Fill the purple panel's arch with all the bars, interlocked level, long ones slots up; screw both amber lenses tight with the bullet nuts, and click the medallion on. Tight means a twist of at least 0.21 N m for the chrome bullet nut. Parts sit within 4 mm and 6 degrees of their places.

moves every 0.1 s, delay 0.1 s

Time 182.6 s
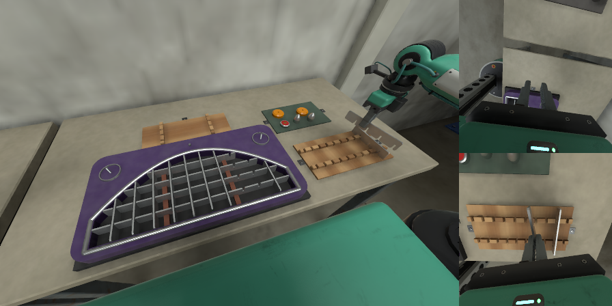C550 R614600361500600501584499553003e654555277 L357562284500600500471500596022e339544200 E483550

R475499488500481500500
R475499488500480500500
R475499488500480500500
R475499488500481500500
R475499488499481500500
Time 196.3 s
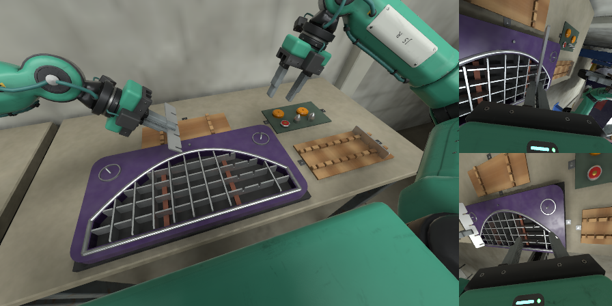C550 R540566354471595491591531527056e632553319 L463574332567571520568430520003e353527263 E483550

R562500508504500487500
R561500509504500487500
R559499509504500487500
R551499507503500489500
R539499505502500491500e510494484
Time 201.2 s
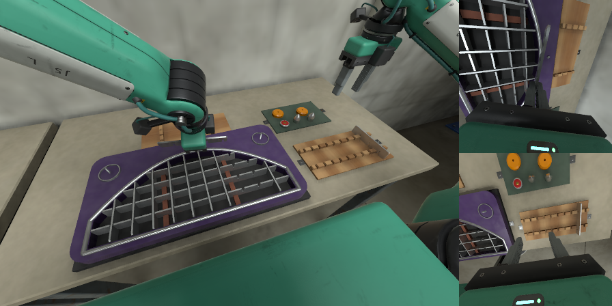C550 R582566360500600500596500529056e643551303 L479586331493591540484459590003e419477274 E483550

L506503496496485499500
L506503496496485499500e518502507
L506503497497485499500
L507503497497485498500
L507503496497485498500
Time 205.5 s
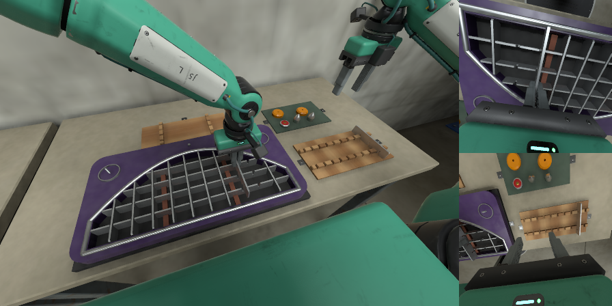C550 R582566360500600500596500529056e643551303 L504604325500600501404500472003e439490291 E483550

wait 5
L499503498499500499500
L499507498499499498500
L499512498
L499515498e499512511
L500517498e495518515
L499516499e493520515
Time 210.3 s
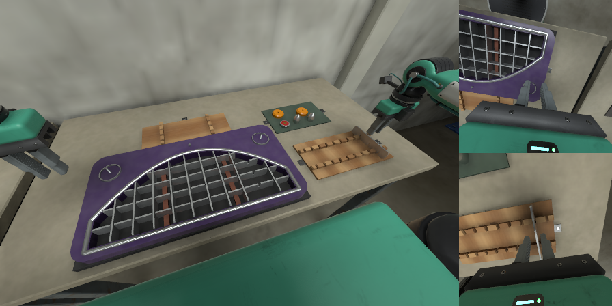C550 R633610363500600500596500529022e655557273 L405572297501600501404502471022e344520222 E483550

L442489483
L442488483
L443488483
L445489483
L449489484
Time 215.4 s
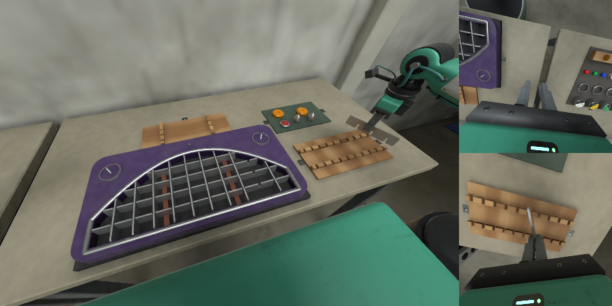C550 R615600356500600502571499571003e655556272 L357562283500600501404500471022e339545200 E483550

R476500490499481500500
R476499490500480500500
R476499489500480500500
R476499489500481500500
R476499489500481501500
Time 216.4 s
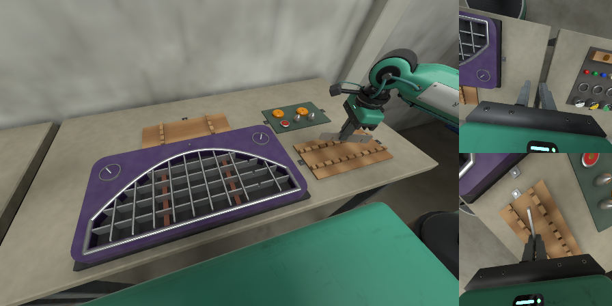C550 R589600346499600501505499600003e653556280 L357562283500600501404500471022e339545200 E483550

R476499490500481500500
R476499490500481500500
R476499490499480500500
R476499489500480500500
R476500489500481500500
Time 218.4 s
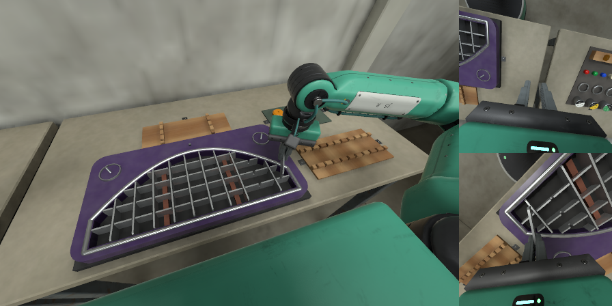C550 R536599326501600500401500515003e628554324 L357562283500600501404500471022e339545200 E483550

R476499490500480501500
R477499490500481500500
R478499490500482500500e474497520
R480500491500484500500e476496517
R485503493500487501500 Le500497499
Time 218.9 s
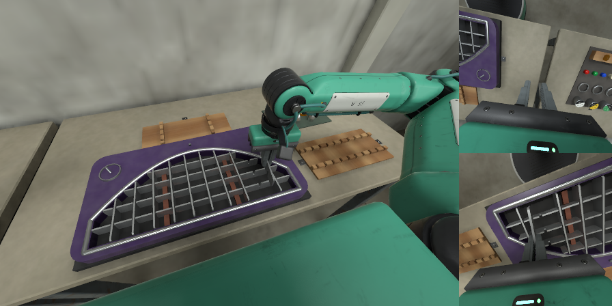C550 R523599322501600500402501481003e614553335 L357561283500600501404500471022e340545200 E483550

R489506495500491501500
R495510497500495500500
R499514498500498500500
R500510499
R501505499
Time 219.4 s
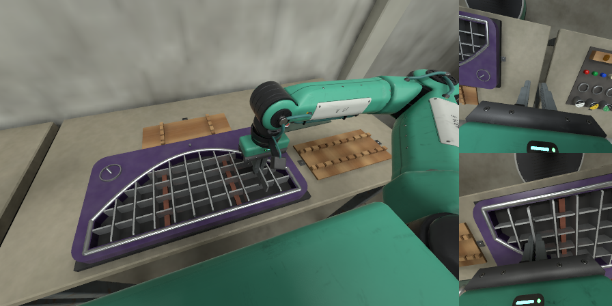C550 R520606320500600500404500472003e611556337 L357563283500600501404500471022e340545199 E483550

R501502499
hold
hold
R501499500
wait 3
R502499500
hold
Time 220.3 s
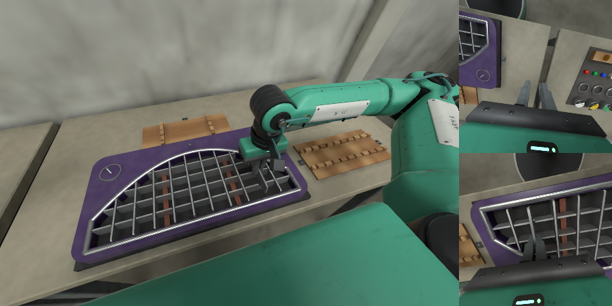C550 R520606320500600500404500472003e611557337 L357562283500600501404500471022e340545199 E483550

hold
hold
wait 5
R500503498501499500500
R500507497501499499500
R500511498
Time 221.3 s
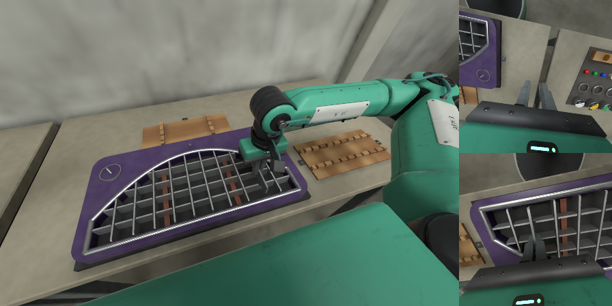C550 R520607320500600501404501471003e611557337 L357562283500600501404500471022e340545199 E483550

R501513499
R501515499
R501515499
R501513499
R501511500
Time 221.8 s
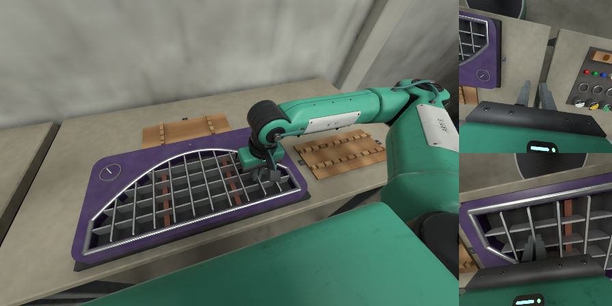C550 R520615320501600501404501471003e610561338 L357562283500600501404500471022e340545199 E483550

R501507500
hold
R501502499
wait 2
R501502499501500500519
R501501499
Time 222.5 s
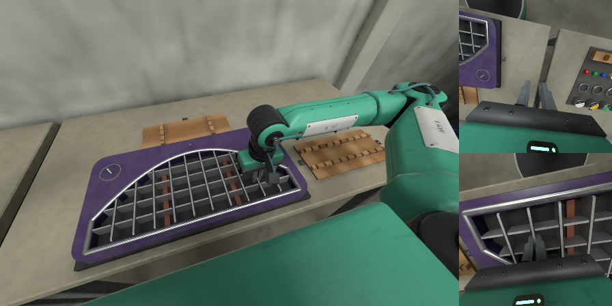C550 R520617320501600501404501471005e610563338 L357563283500600501404500471022e340545200 E483550

hold
hold
hold
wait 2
R501492500
R501483500
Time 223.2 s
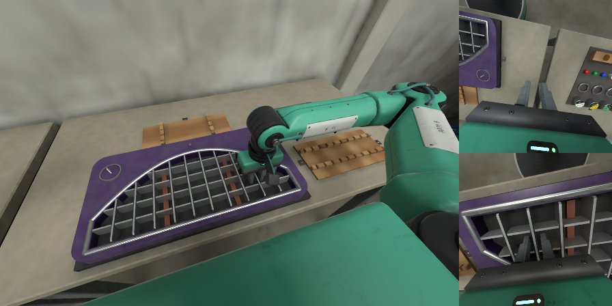C550 R520617320501600501404502471022e610562338 L357562283500600501404500471022e340545199 E483550

R501473499
R502469500
R504476507
R508487517
R514495532499500500500
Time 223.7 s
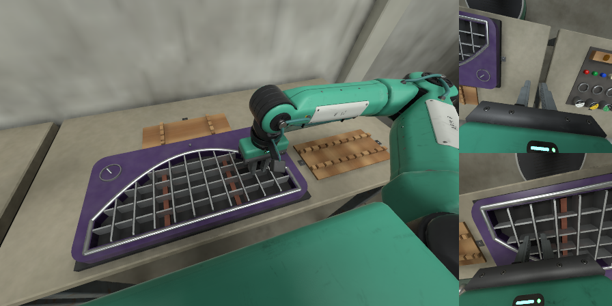C550 R521605323501600502404502471022e612557337 L357563283500600501404500471022e340545200 E483550

R519498545499500500540
R523499554500500501540
R525499558501500501540e519500486
R525500560e512499491
R525499561500500500500e506500496
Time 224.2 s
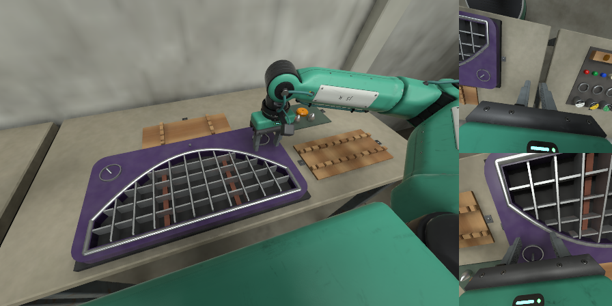C550 R532604349501600500404501471068e622557329 L357562283500600501404500471022e339545199 E483550

R525499561e502501499
R525499561e498500502
R525500561e494500505
R524499561501500501500e490500509
R523500559e487500511
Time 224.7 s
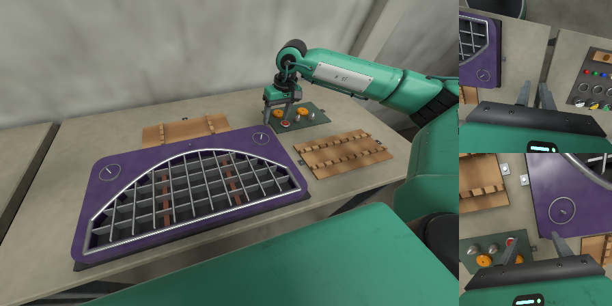C550 R546604382501600499404500471068e621557330 L357562283500600501404500471022e339545199 E483550

R521500554
R517501544
R513503533
R507507519
R503511509
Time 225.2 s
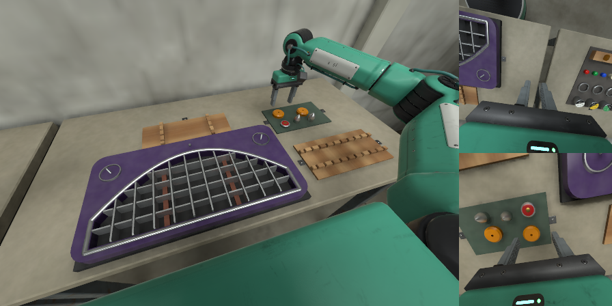C550 R556605406500600500404500471068e615558334 L357562283500600501404500471022e339545199 E483550

R501509502
R500505500
R500502499
hold
hold
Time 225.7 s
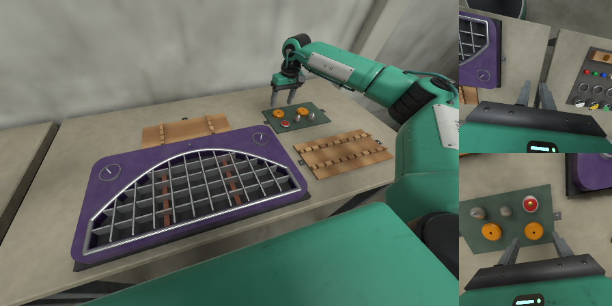C550 R556609407500600500404500471068e615559334 L357562283500600501404500471022e339545199 E483550

hold
hold
R502507502
R503515504
R503521504
R502523502 L501499499
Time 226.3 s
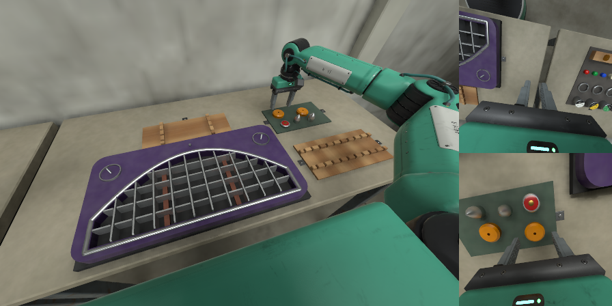C550 R557614408500600500404500471068e614561335 L357562283500600501404500471022e339545199 E483550

R501520500
R501515500
R501509499
R501504499
hold
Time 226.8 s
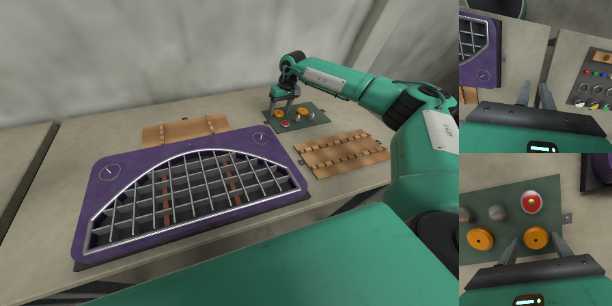C550 R557622409500600500404501471068e614564335 L357562283500600501404500471022e339545199 E483550

hold
R500499499500500500474
hold
hold
hold
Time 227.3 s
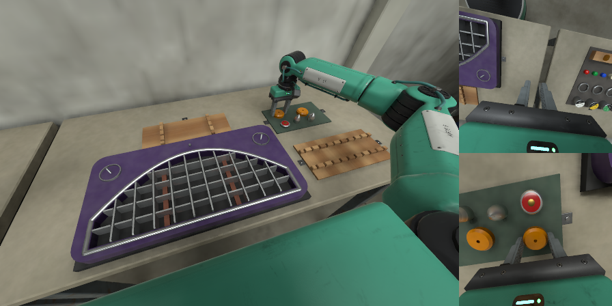C550 R557622409501600500404501471051e614564335 L357562283500600501404500471022e339545199 E483550

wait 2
R501496499
R501491499
R500480499
R500470499
R498462497
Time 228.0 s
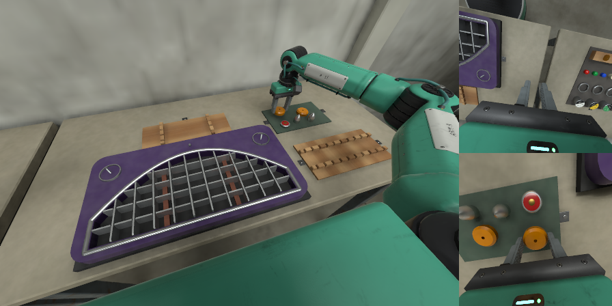C550 R557614409500600500404500471051e614561335 L357562283500600501404500471022e339545199 E483550

R493459495
R482464489e492485505 Le500498500
R471472484e490487506
R462483479
R456492475
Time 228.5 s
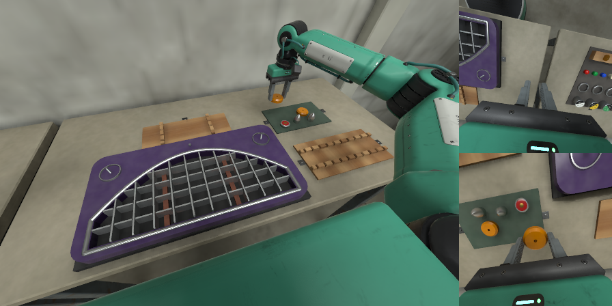C550 R545598403500600501404501471051e610555337 L357562283500600501404500471022e340545199 E483550

R453497474
R452499474
R452500474
R453500474
R453499474
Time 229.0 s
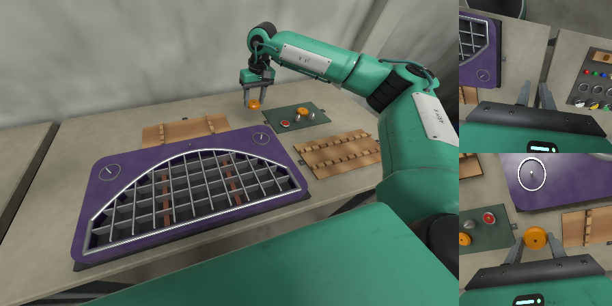C550 R519598389501600501404501471051e599555343 L357562283500600501404500471022e340545199 E483550

R452499473e467498513
R452499473e466497512
R453499474e464496511
R453499474499500500500e462498510
R453499474
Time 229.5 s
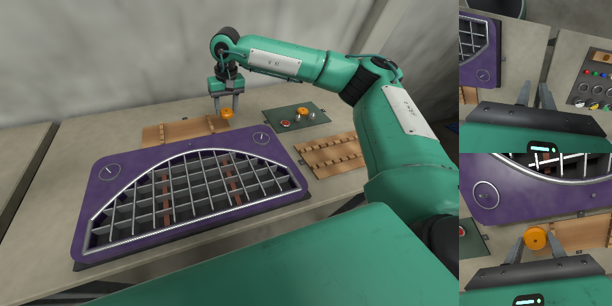C550 R492597376501600500404501471051e581553350 L357562283500600501404500471022e340545199 E483550

R453499474
R453500474
R453499474
R453499474
R453499474
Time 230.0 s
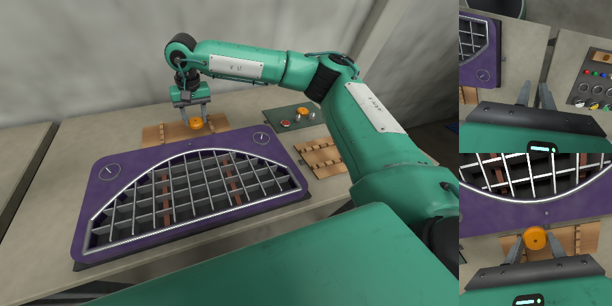C550 R466597363501600500404501471051e557552352 L357562283500600501404500471022e340545199 E483550

R453499474
R453499474
R453499474
R453499474
R453499474
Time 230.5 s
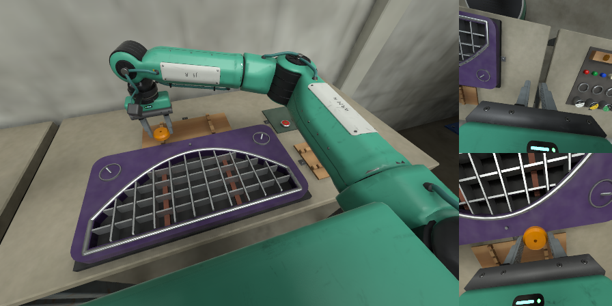C550 R440597349501600500404501471051e532552349 L358562283500600501404500471022e340544199 E483550

R453499474
R453499474500500501500
R454499474
R457499475
R464500479500501500500
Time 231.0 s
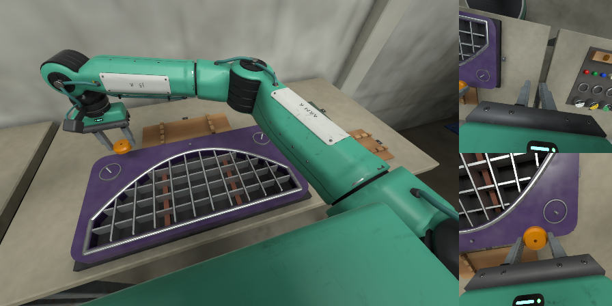C550 R416597338500600500404501471051e511551341 L358562283500600501404500471022e340544199 E483550

R472501484
R483504490500500501500
R492507495
R498507499
R501505499
